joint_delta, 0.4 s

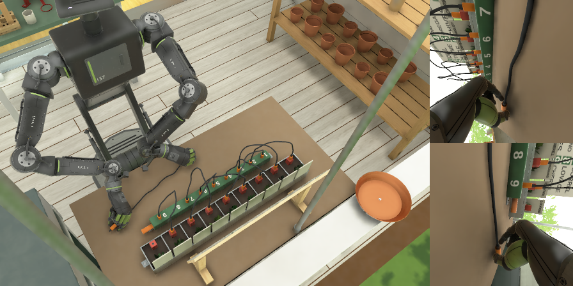R joints 65 41 -107 100 -2 -78 50, 531 -264 812, 34 -71 -61, 91 42 1, 12, tips 15 28 125, 15 65 125, 7 44 74, -10 40 66, -21 39 59. L joints 78 2 -126 86 54 -110 94, 421 149 811, -22 76 -62, -96 -28 -1, 12, tips 14 -28 124, 15 -66 126, 6 -43 74, -10 -40 66, -21 -39 59. Torso joints 442. Base. Camera 1132 -247 2206, -43 31 -85, 56 83 3

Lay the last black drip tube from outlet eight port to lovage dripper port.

R499501500496499504502489t501508500i501492500r500500500l501500500 L498502498502498501503488t501492500i501509500m500500499r500500500l500500500 B500500500
